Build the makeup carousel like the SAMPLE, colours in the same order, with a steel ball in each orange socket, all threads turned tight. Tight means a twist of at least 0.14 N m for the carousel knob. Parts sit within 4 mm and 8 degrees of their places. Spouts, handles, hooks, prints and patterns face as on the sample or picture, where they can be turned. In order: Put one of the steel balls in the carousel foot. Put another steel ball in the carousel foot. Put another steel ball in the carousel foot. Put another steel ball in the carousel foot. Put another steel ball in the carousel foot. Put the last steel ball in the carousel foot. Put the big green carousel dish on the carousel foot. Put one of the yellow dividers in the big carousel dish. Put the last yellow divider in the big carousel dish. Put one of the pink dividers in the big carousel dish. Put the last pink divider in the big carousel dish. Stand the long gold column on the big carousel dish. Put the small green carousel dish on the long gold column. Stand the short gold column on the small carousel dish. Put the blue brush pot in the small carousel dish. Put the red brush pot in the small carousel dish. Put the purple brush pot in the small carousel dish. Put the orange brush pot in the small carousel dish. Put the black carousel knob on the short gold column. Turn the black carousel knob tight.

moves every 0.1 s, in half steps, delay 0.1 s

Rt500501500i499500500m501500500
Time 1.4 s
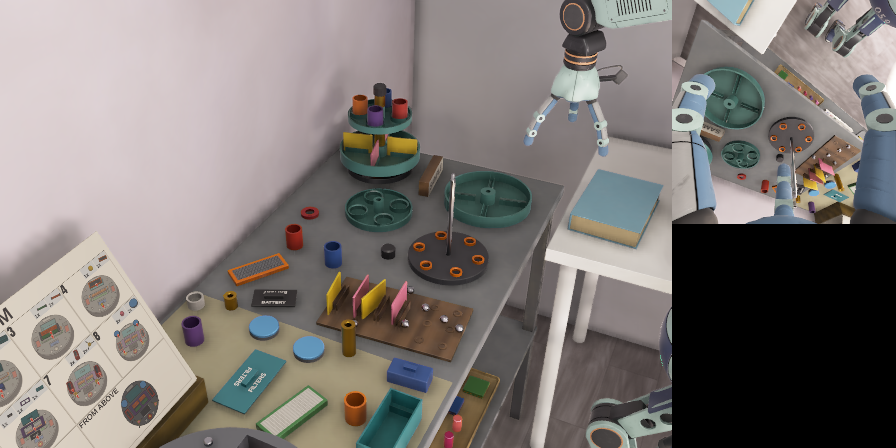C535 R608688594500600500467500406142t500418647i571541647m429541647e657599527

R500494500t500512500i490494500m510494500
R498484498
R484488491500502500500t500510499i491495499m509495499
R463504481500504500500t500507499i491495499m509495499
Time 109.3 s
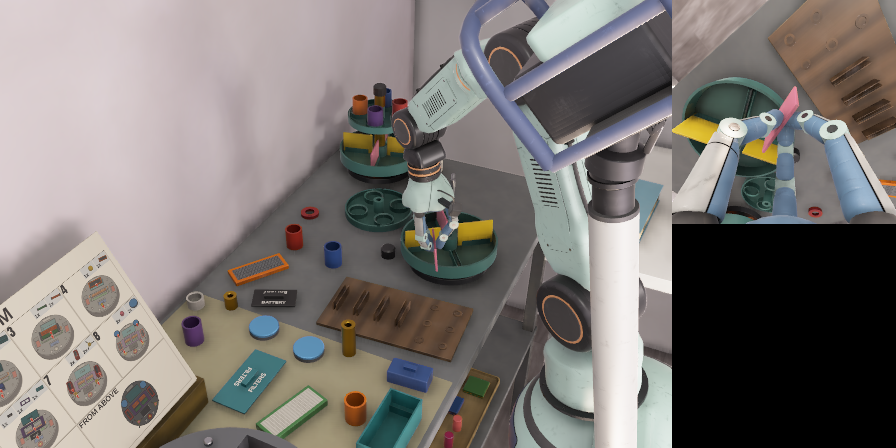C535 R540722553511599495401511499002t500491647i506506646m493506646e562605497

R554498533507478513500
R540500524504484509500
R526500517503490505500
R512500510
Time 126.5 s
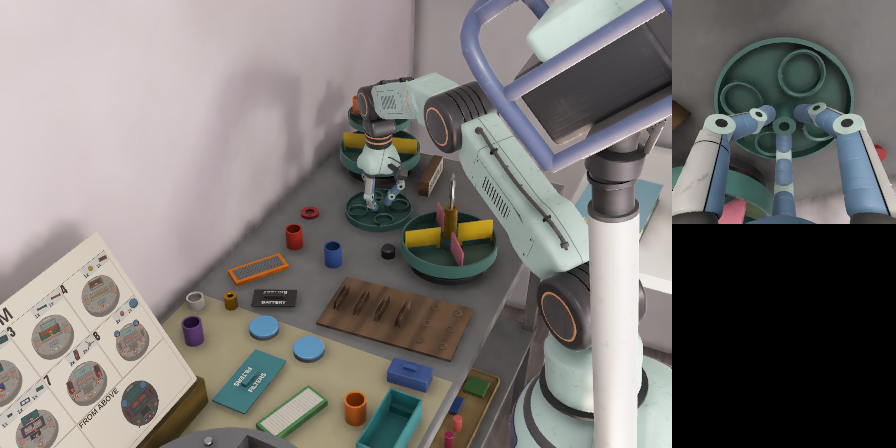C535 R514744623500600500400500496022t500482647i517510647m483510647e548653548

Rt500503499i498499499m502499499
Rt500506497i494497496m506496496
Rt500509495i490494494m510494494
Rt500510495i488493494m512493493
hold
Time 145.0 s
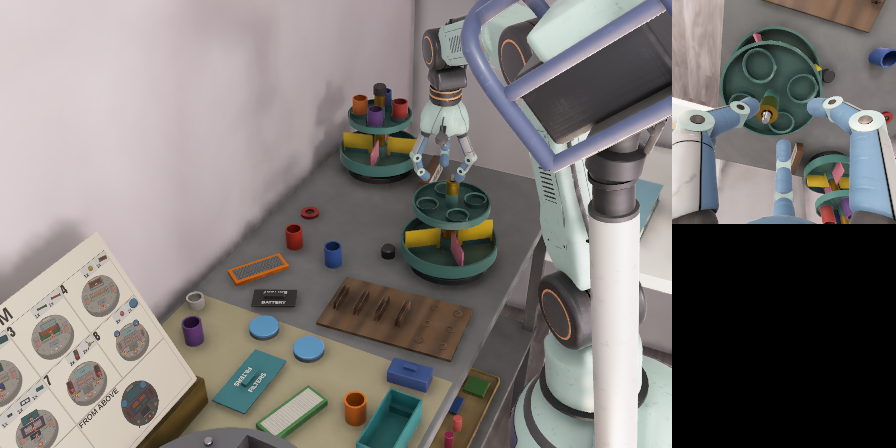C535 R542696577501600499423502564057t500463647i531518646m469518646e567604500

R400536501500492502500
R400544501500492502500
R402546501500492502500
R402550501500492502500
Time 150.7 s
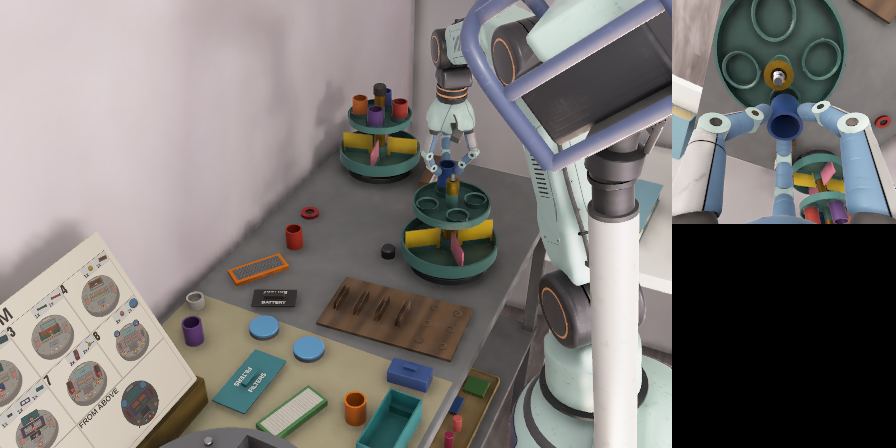C535 R548701589500600499413501549031t500478647i521512646m479512646e566608511

R500512498
R500518498
R500518500
R500516500
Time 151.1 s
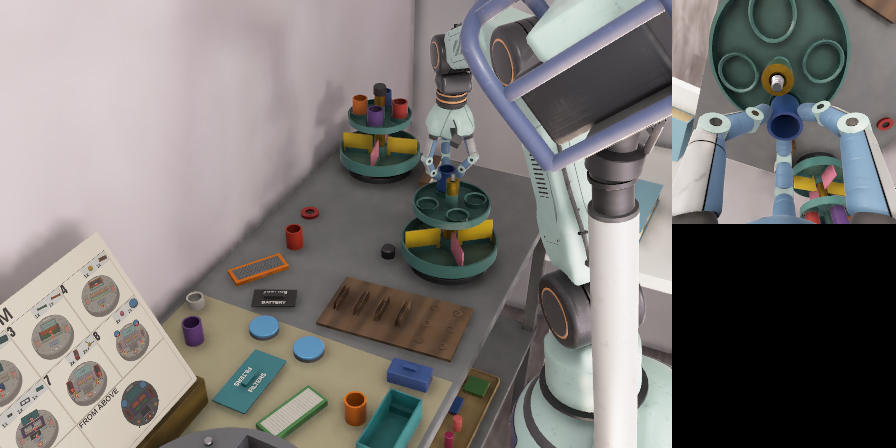C535 R548704589500600499413501549031t500478647i521512646m479512646e566609511

R500512500
R500506500
R500502500
hold
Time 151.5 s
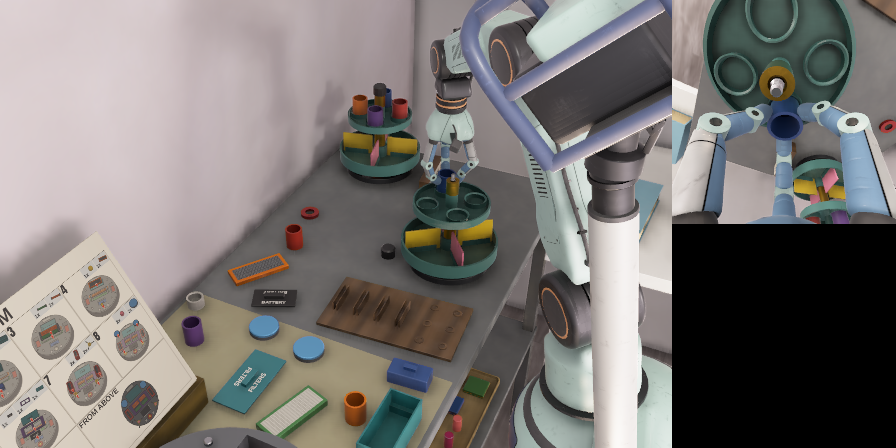C535 R548706589500600499413501549031t500478647i521512646m479512646e566609512

hold
Rt500503499i496498499m503498499
R500498500t500499500i499500500m501500500
R500496500t500498500i502501500m498501500
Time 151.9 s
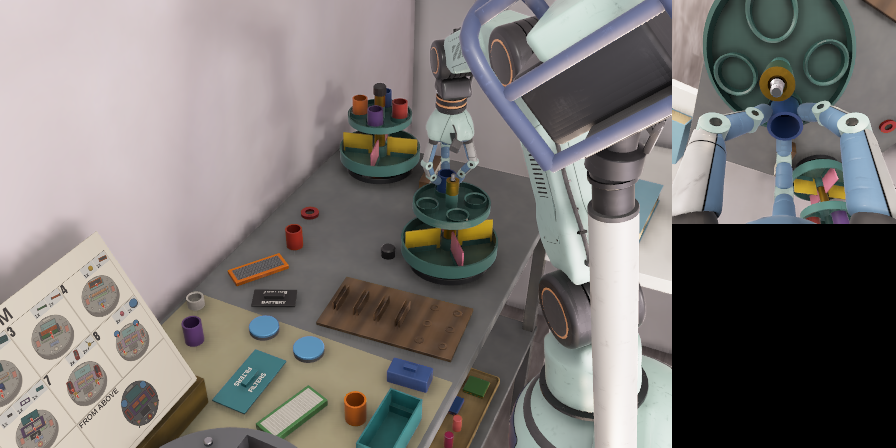C535 R548706589500600499413501549032t500478647i521512647m478513646e566609512

R500492500t500496500i504502500m496502500
R500482500t500488500i509505500m491505500
R496470501t500487500i510506500m490506500
R478464501m493504500
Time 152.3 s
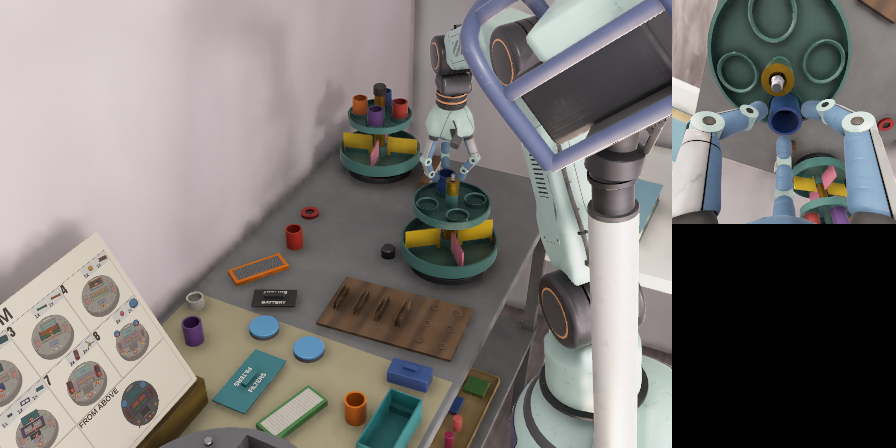C535 R548703589500600499413501549046t500469647i527516647m472516646e566609511

R453466502i504502500
R426490506500500500500
R408520508
R399538507
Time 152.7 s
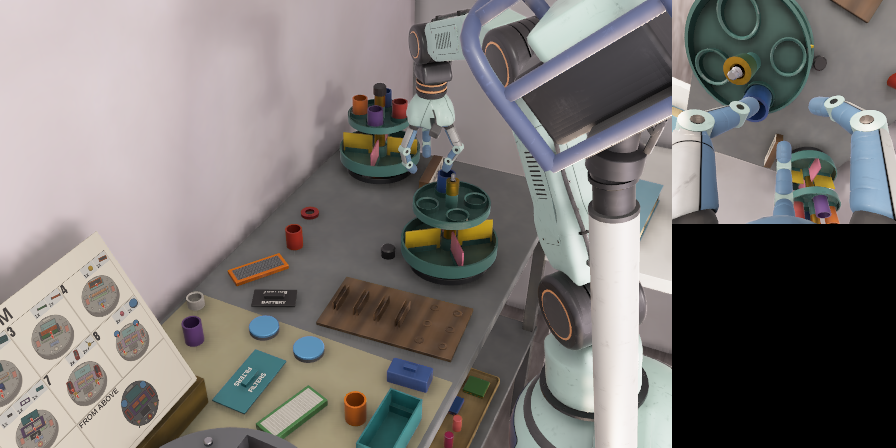C535 R536699590500600499413501549059t500462647i532519647m468519646e564610511

R401546507
R403552506
R403554506
R403554506502500502500
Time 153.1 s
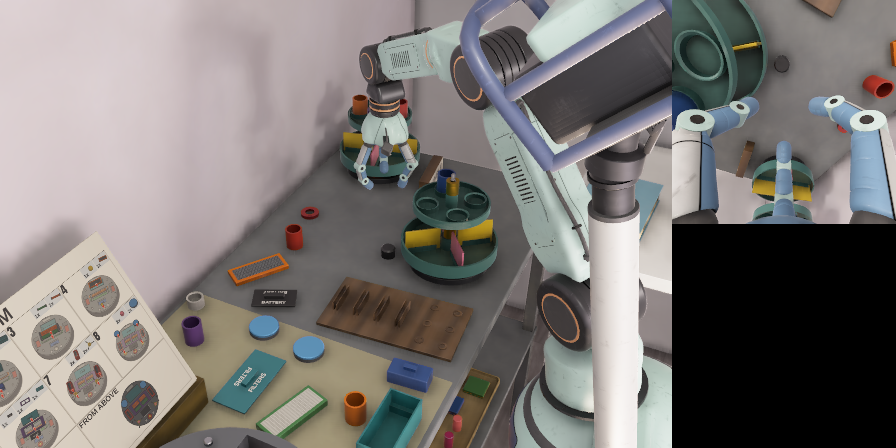C535 R514709591501600499413501549059t500462647i532519647m467519646e554617518

R405552506
R405554506
R403554506
R403554506
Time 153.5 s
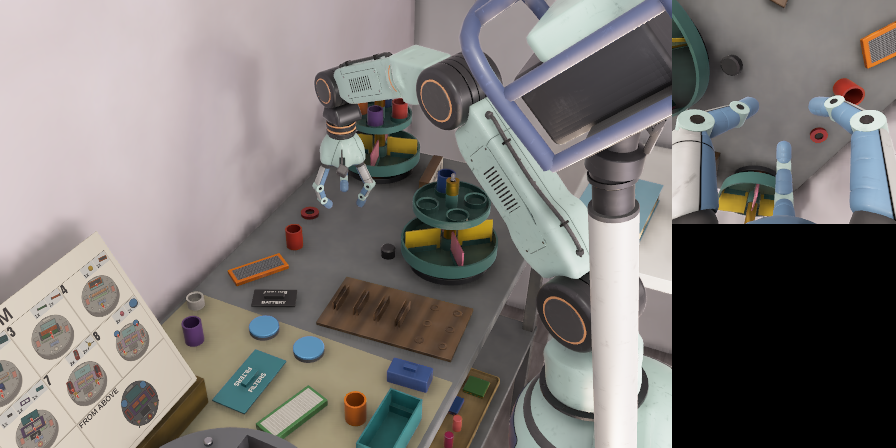C535 R492721591501600500413501549059t500462647i532519647m467519646e543628525

R408552508
R415548506
R428540505
R450528505
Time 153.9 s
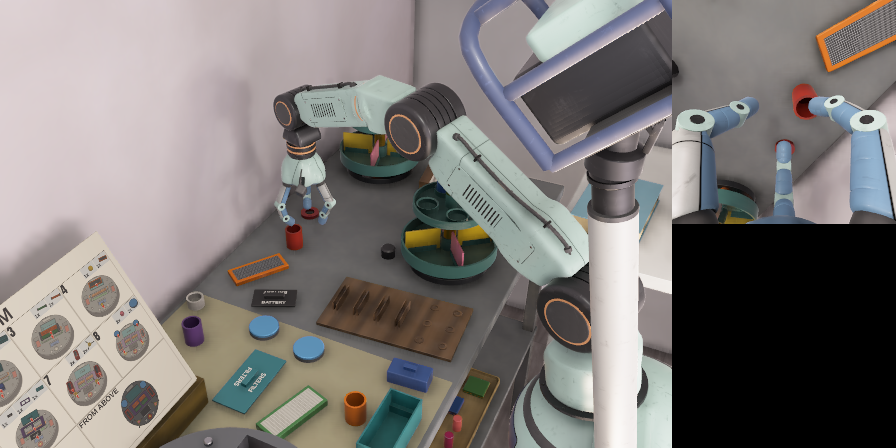C535 R473732592501600500413501549059t500462647i532519647m467519646e531645531

R472518502
R488508501
R496500501
hold
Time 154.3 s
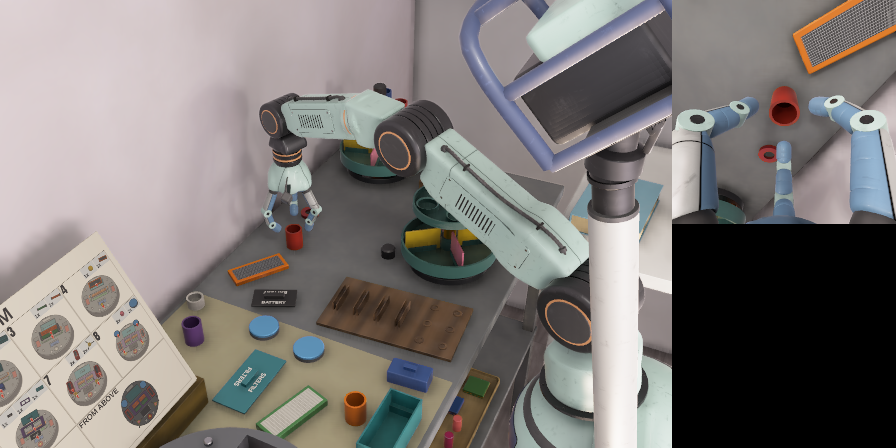C535 R467735592500600500413500549059t500462647i532519647m467519646e527653532

hold
R500510500t500506500i495497500m504498500
R500520500
R500526500t500506500m504498500
R500524500t500506500i495497500m504498500
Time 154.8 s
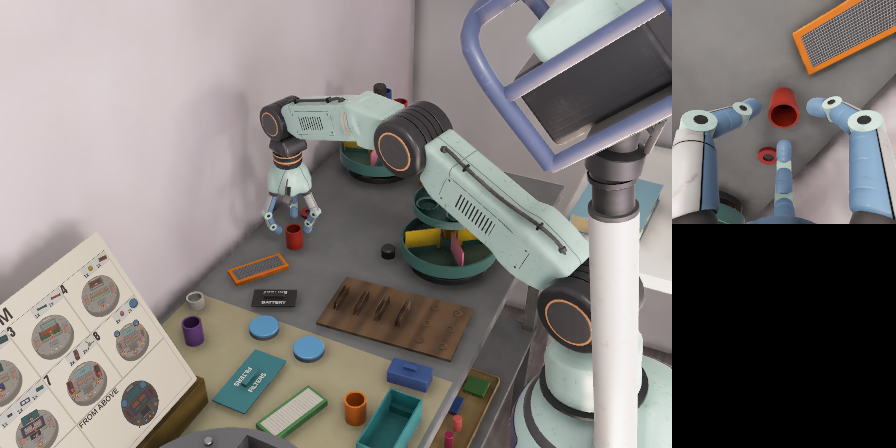C535 R467737593500600500413500549052t500467647i529517647m470517646e526654533

R500518500t500506500i495497500m504498500
R500510500t500506500i495497500m504498500
Rt500506500i495497500m504498500
Rt500506500i495497500m504498500
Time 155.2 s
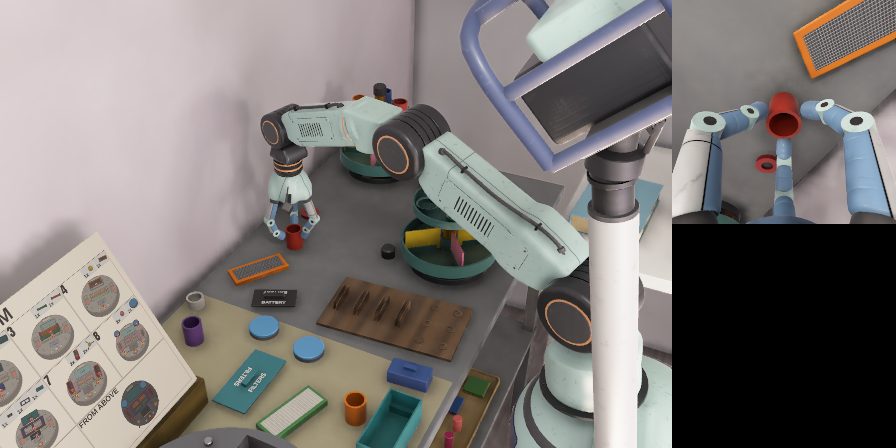C535 R467741593500600500413500549040t500474647i524514647m474515646e526656533

Rt500506500i495497500m504498500
Rt500501499i499500499m504497500
Rt500503498i495497498m503498499
Rt500507497i491494496m507495497
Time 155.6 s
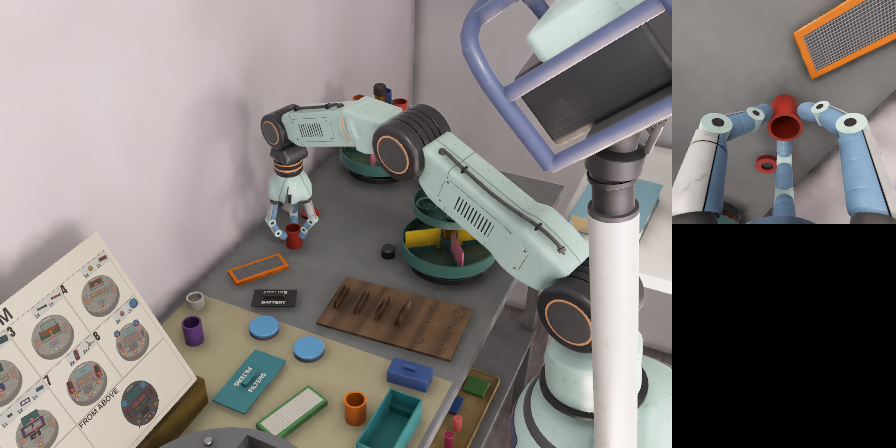C535 R467741593500600500413500549033t500478647i521512647m477514647e526656533

hold
Rm507496497
R500498500
R500488502
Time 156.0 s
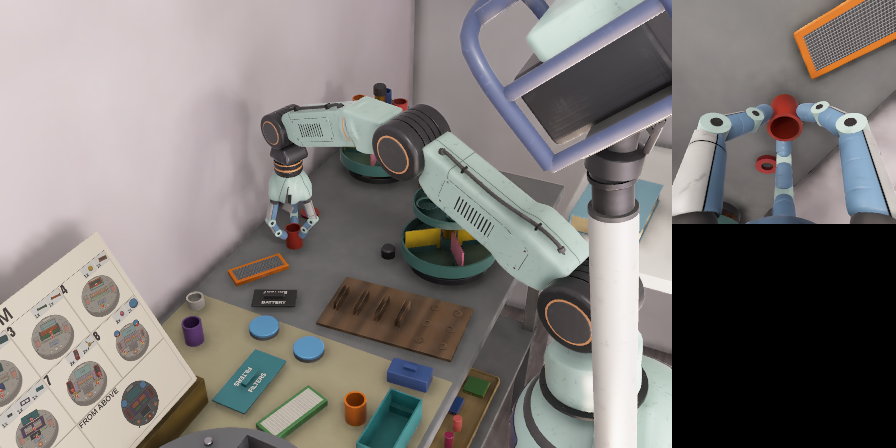C535 R467741593500600500413500549031t500478647i520512647m477513647e526656533

R507472503
R526452505500498502500
R547438508500494502500
R568440512500494500500
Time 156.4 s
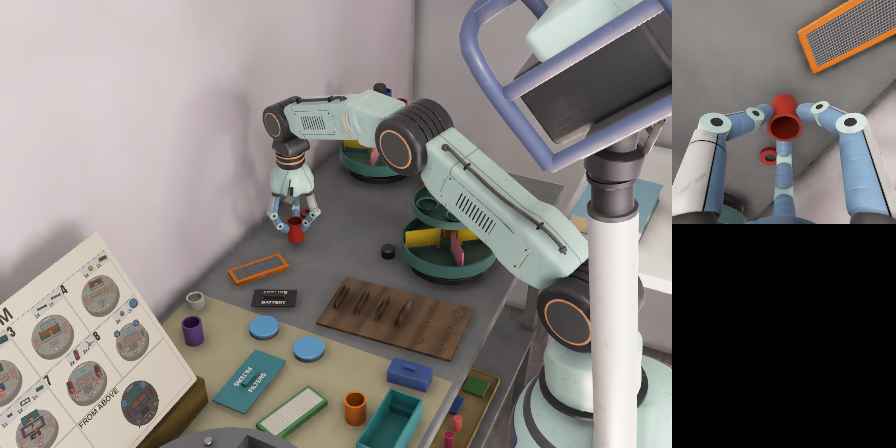C535 R469735593500600500413500548031t500478647i520512647m477513646e528651532

R585448515500492498500
R594456517500492498500
R594462517500492500500t500507497i491495496m508495496
R596464518500492500500t500508497i490494496m509495496
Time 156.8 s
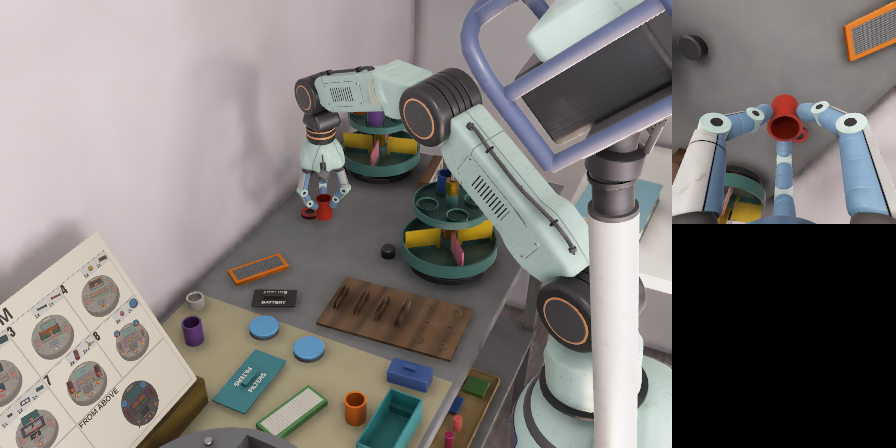C535 R487724597499600500410499543031t500478647i520512647m477513646e538637530

R598464518500492498500t500506497i492495496m507496497
R596466516500492498500t500507497
R596466518500492500500t500506498
R596464518500492500500i492495497
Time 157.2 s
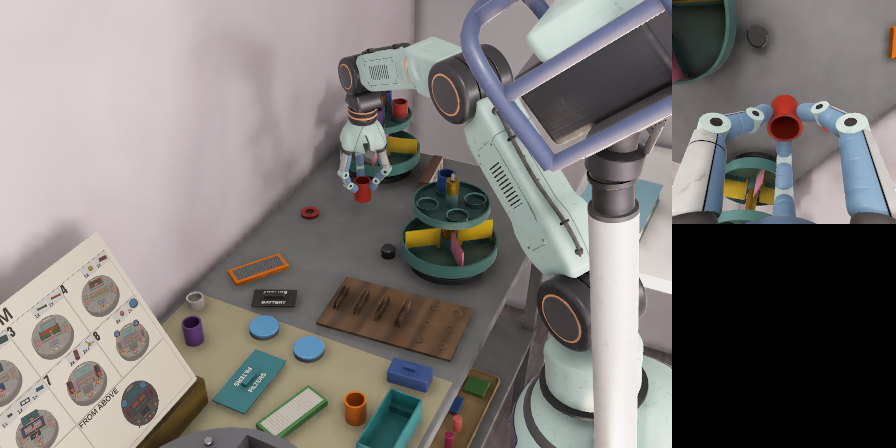C535 R508716601499600501407499538031t500479646i520512646m478513646e549627528

R598464516500492498500
R597464512500492498500
R596464508500492498500
R594462500500492498500
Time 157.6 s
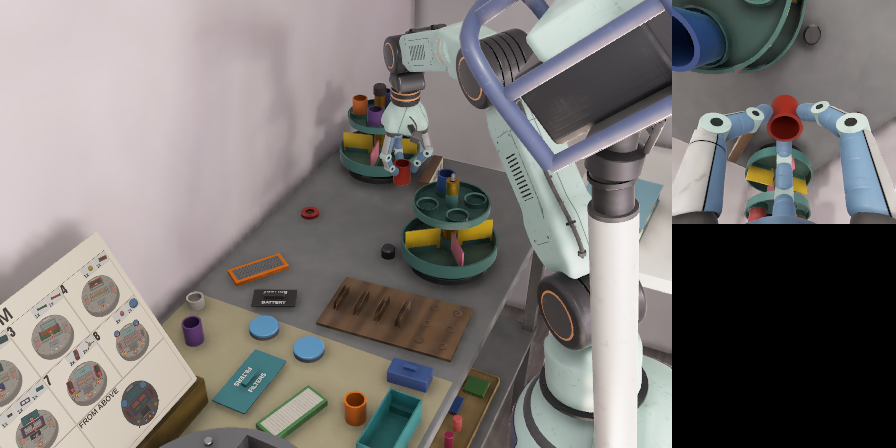C535 R529708605499600501405499532031t500478647i520512647m478513646e558620526

R592460490500492500500
R587458477500494500500t500507497i491494496m508495497
R578456463500494498500
R558460445500492498500
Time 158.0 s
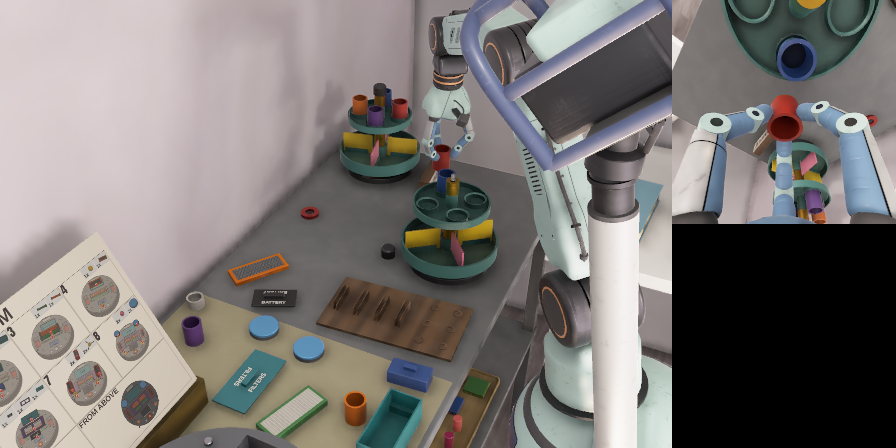C535 R549699603498600501404498526031t500478647i520512647m478513646e567614521

R538466428500492498500t500508497
R527480416500492498500i489494495m510494496
R519498416500494498500t500509497i489493495
R512522434498494500500
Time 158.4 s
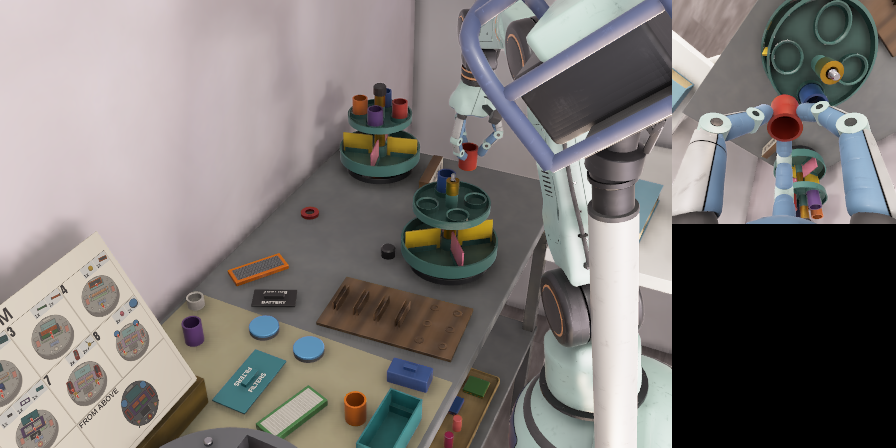C535 R560693589499600501402499520031t500479647i520512647m478513646e570605506

R508542459498494500500
R504540483t500507497i491494496m508495497
R501528494i492495496m507496497
R500514498t500506497i492495497
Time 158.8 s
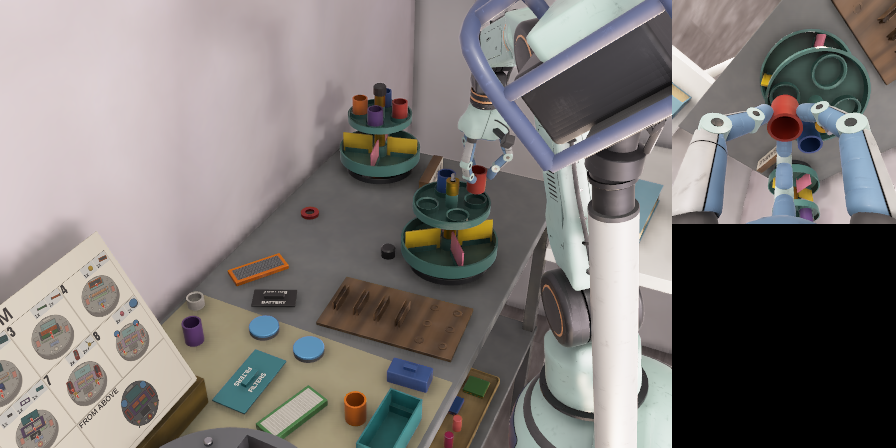C535 R562699579499600501401499517031t500479647i520512646m478513646e571603499

hold
hold
hold
R500504500500498498500
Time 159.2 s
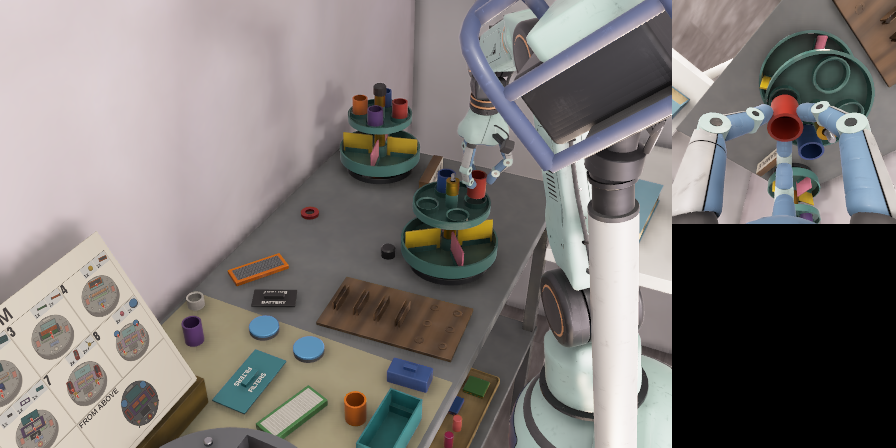C535 R562701578499600500401499517031t500479646i520512647m478513646e571603499

R500508500
R500512502498500498500
R500516502
R500518500
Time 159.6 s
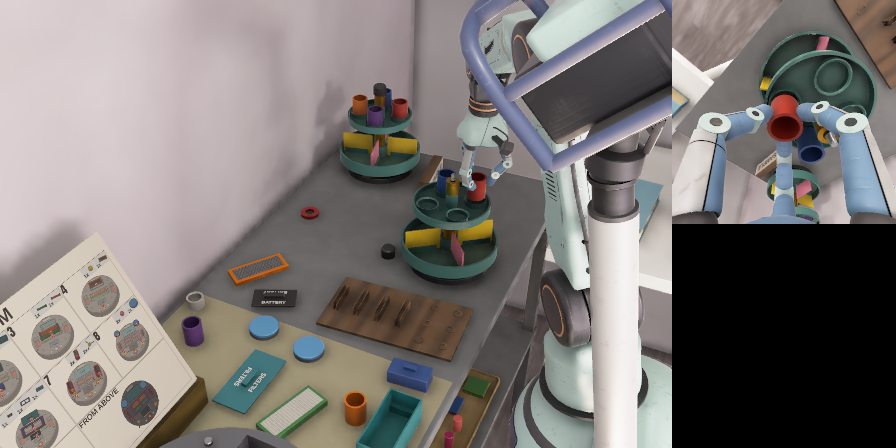C535 R562703579500600500401500516031t500479646i520512647m478513646e571604501

R500516500
R500510500
R500506500
R500504500
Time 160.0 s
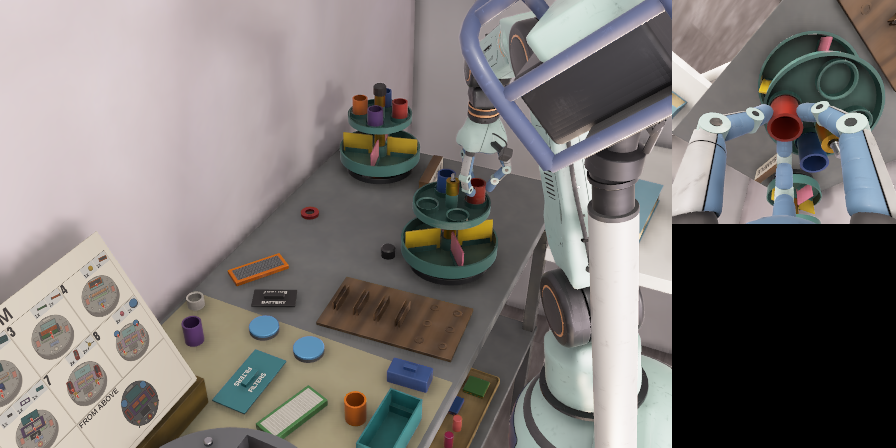C535 R562706579500600499401500516031t500479646i520512647m478513646e570604502

hold
hold
R500498500t500505498i494496497m505497498
Rt500502499i498499499m502499499
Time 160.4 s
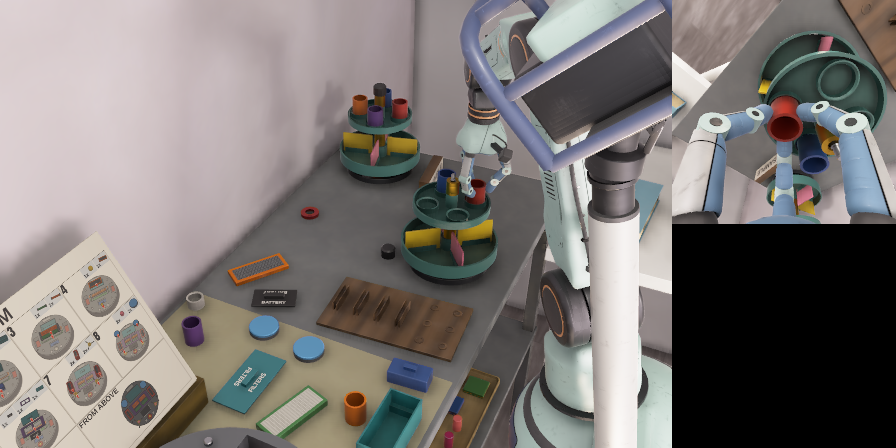C535 R562707579500600499401500516031t500478646i520512647m478513646e570604502

R500496500t500499500i501501500m499500500
R500494500t500497500i503502500m497501500
R500482500t500495500i504502500m496502500
R498468498t500484500i512506500m488507500
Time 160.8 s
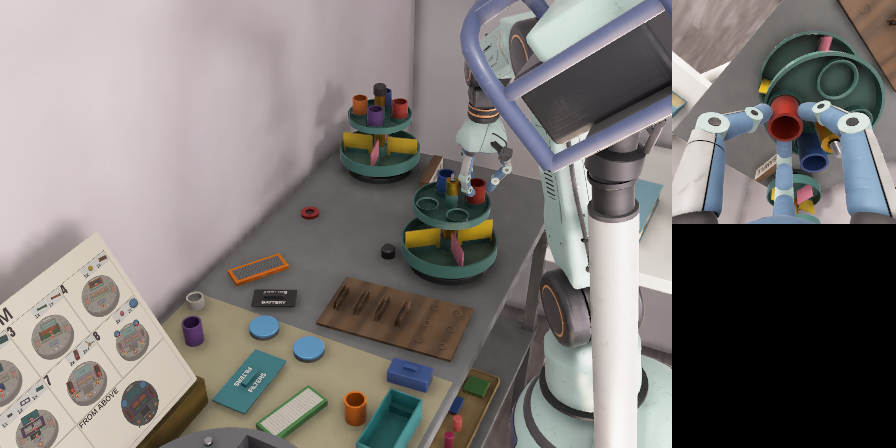C535 R562706579500600499401500516035t500477646i522513647m476514646e570604502

R484452493500496500500t500487500i510506500m492505500
R466444487500492500500i507504500m495503501
R440456476500488500500
R417478467498488500500
